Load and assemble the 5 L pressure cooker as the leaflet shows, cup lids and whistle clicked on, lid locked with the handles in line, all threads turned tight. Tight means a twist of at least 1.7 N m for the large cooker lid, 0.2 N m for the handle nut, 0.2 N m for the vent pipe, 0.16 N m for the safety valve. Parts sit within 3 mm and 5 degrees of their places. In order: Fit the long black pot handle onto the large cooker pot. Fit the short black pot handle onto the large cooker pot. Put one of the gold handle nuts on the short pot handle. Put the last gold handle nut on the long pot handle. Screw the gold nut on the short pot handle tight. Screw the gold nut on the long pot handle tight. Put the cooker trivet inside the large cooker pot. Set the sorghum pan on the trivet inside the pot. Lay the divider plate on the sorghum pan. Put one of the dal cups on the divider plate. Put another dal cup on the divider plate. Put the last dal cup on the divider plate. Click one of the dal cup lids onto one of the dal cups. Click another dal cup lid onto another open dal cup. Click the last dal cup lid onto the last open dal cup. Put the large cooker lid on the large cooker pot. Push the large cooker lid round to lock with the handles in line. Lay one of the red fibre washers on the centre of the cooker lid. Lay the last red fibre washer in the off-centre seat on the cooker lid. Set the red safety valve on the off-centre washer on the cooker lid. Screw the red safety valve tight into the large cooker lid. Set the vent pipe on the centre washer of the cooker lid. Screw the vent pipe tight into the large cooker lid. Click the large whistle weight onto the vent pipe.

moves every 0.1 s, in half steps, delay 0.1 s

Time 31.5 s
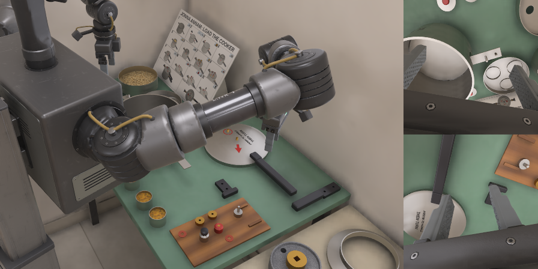C538 R560700490500600500449499414047e556610432 L431685562500600500500500600110e381592588

R567552491500596500500
R567552491500594500500
R567552491500594498500
R567554491500596498500
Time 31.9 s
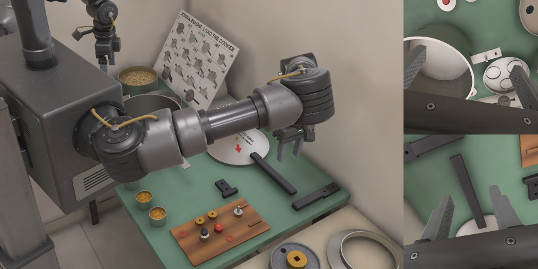C538 R573710488499600500407499462047e558620433 L431685562500600500500500600110e381592588

R565554491500596498500
R565556491500596500500
R561558492500594500500
R558560492500594498500
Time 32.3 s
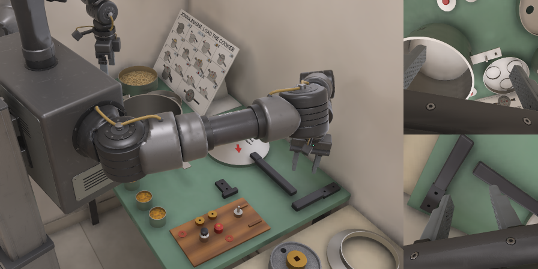C538 R587721486499600499404499526047e559631436 L431685562500600500500500600110e381592588

R548558494500586498500
R538552496502572498500
R524540496502552498500
R514528498500534498500
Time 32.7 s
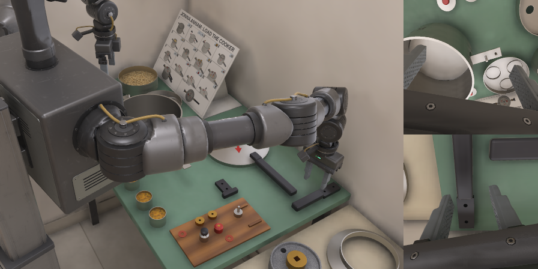C538 R597733484499600500438500578047e556645444 L431685562500600500500500600110e381592588

R506512501500516498500
R502504502500506500500
hold
hold
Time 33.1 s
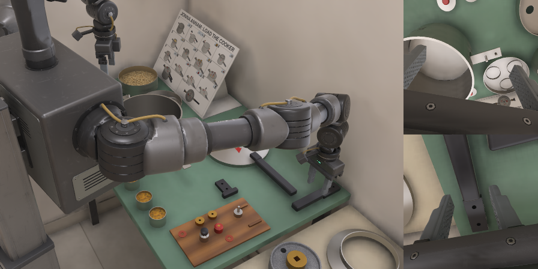C538 R598736484500600500447500585047e555647446 L431685562500600500500500600110e381592588

hold
R501510496e501498496
R501524496
R499538494
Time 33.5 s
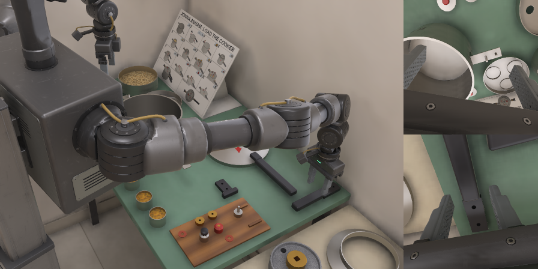C538 R598737484500600500447500585047e555647446 L431685562500600500500500600110e381592588

R499546496500500498500
R499544496
R502534498
R500520500
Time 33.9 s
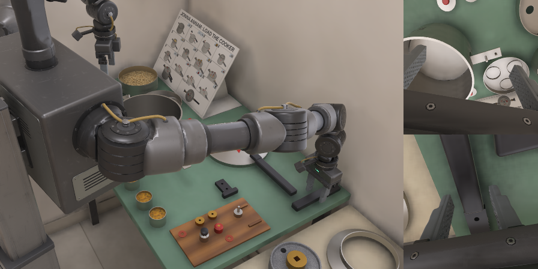C538 R598744483500600500447500585047e554652447 L431685562500600500500500600110e381592588

hold
hold
R500498500500500500460
R500500498500500500460
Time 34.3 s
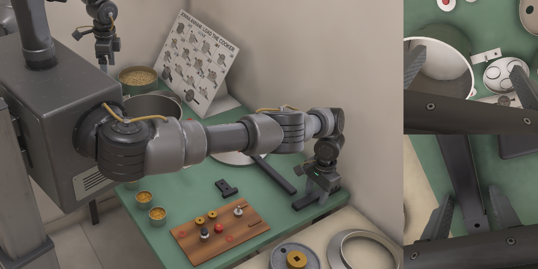C538 R598747483500600500447501585047e553654448 L431685562500600500500500600110e381592588

R500500500500500500460
R500500500500500500471
hold
hold
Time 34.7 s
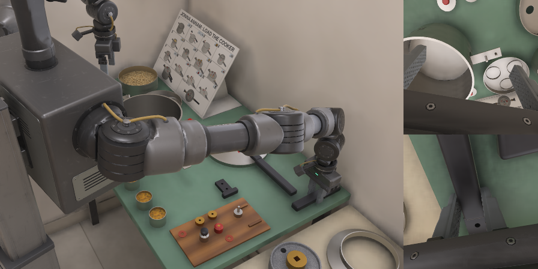C538 R598747483500600500447500585027e553654448 L431685562500600500500500600110e381592588

R500488500
R498472500500496500500
R488444502500484500500
R470422505500470500500
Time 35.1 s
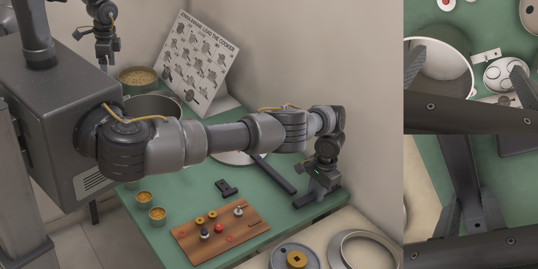C538 R598744484501600500445501584027e554652447 L431685562500600500500500600110e381592588

R444408507500458500500
R421410511500452502500e521418444
R403420516500448502500e515418455
R393430518500448502500e505424471
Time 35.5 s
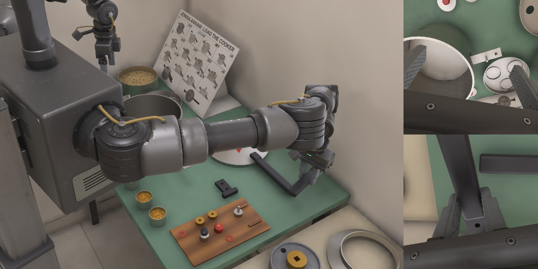C538 R587727486501600500424501565027e559639436 L431685561500600500500500600110e381592588

R388438519498448502500e498432488
R384444519498448502500e492438503
R382450520498446500500e490448512
R380456520498446500500e489460518
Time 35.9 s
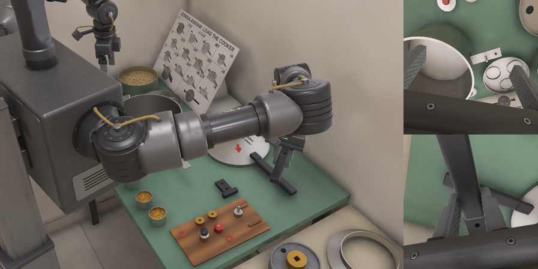C538 R563714490501600500405501531027e559622433 L431685562500600500500500600110e381592588

R378460522500446502500e485462529
R376464523498446502500e477450542
R374468523498446502500e470448552
R374474521498448500500e467458558
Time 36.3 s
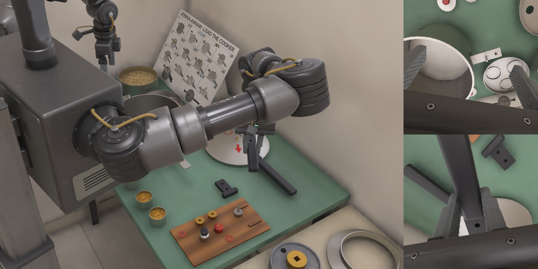C538 R542707494501600501400501499027e556616437 L431685562500600500500500600110e381592588

R372482521500448500500e466476564
R376492521500448502500e463484569
R388506519498452502500
R403520516498458502500
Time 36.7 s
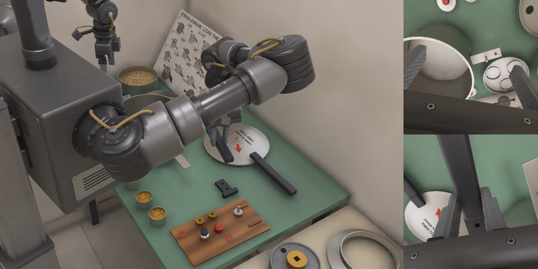C538 R518705498501600501406501465027e550610450 L431685562500600500500500600110e381592588

R435526513500468500500
R466528506500480500500
R490518500500490500500
hold
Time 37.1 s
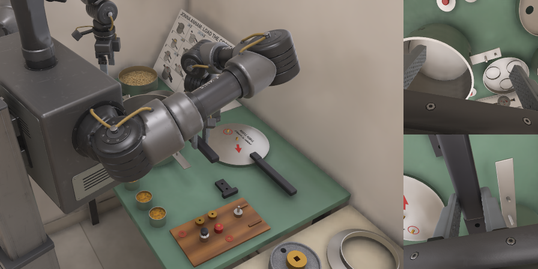C538 R507710500501600500415501447027e544613461 L431685562500600500500500600110e381592588

R500500500
hold
hold
hold
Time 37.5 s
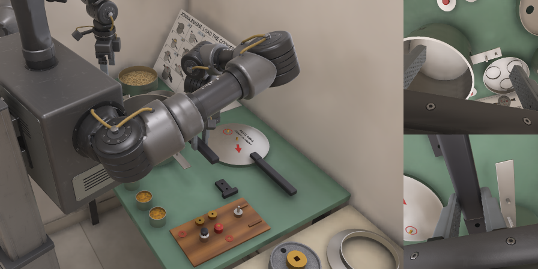C538 R507710500501600500415501447027e544613461 L431685562500600500500500600110e381592588

R493500493
R482500487
R466498477
R453498471502500502500
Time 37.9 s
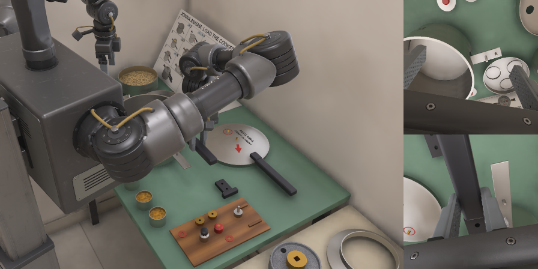C538 R504710498501600500415501447027e544613461 L431685562500600500500500600110e381592588

R453502471
R462508476
R477512484
R488516490
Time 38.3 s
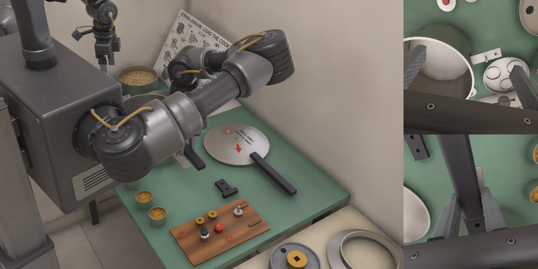C538 R496711493500600501415501447027e542614464 L431685562500600500500500600110e381592588

R495516497
R498514498500502500500
R498510500
R500504500
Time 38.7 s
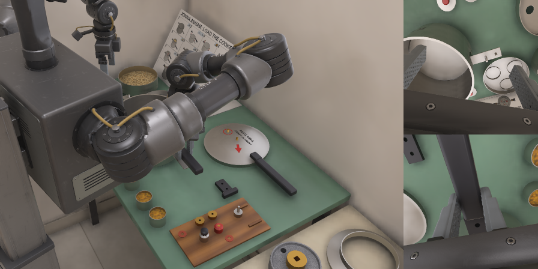C538 R495714492500600501415501447027e542617465 L431685562500600500500500600110e381592588

hold
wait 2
R500510500e497502505
R500520500
R500528500
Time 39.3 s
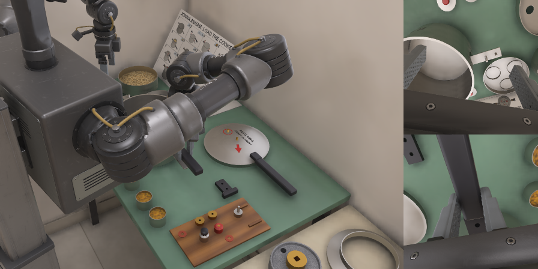C538 R495715493500600501415501448027e542618466 L431685562500600500500500600110e381592588

R500528500
R500518500
hold
hold
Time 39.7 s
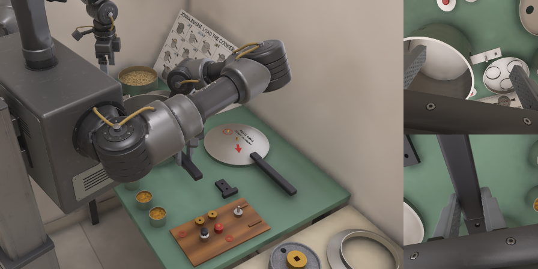C538 R495720493500600501415501448027e542621467 L431685562500600500500500600110e381592588

R500500498500500500517
hold
hold
R500500500
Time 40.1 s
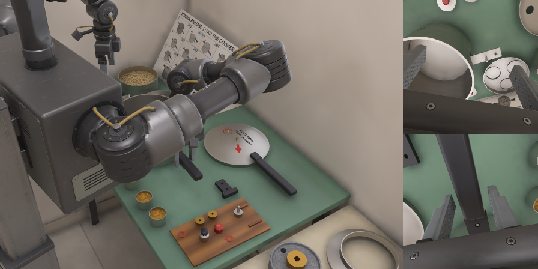C538 R495720493500600501415501448044e542621467 L431685562500600500500500600110e381592588

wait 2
R500490500
R500478500
R500458500
R500442498
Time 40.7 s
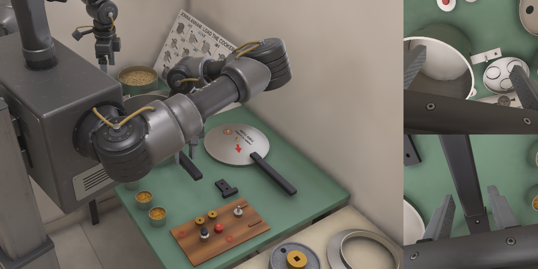C538 R495717493500600501415501448044e542620467 L431685562500600500500500600110e381592588

R500432498
R500430500498500500500
R500444500
R500462500
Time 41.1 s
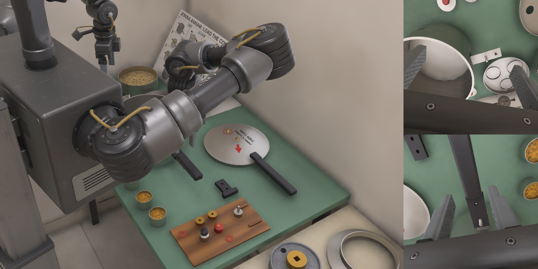C538 R495704493500600501415501448044e542610463 L431685562500600500500500600110e381592588

R500482500
R500494500
hold
hold
B499500496
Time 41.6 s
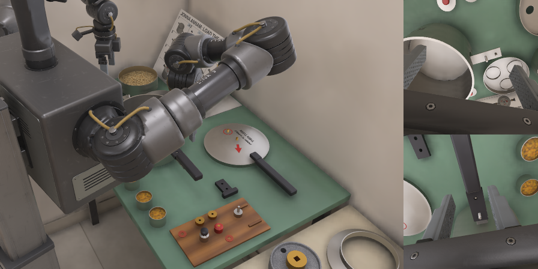C538 R495701493500600500415500448044e541606462 L431685562500600500500500600110e381592588

B497500484
B494500467
R501500496 L503498495 B490500451
B488501441
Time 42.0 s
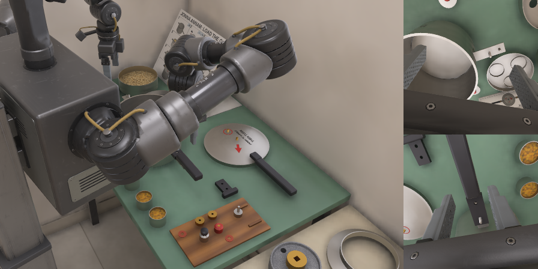C538 R497701486500600500411500454044e540606448 L438685559500600500507500600110e392592589

R501500494 B487501436
B487501435
B488501441
B490500449
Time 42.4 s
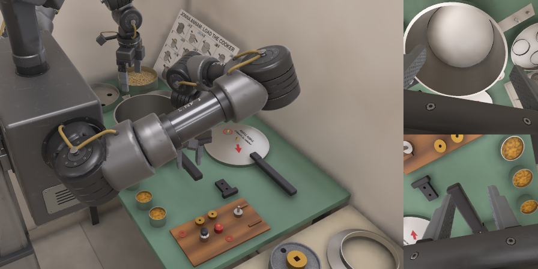C538 R499701467500600501405500469044e536606426 L453685549500600500524500597110e410592587

B493500462
B496500477
hold
R499500504 L499502504
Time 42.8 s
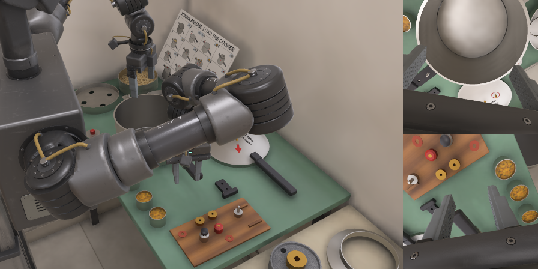C538 R498701454500600501402500480044e530606410 L462685541500600500535500594110e424592584

hold
hold
hold
hold
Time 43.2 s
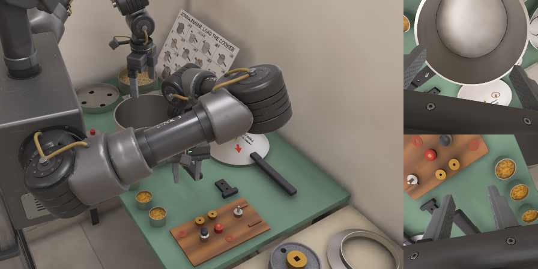C538 R498701455500600500402500480044e530606410 L462685542500600500535500594110e424592584

hold
hold
hold
L505502495500508500500
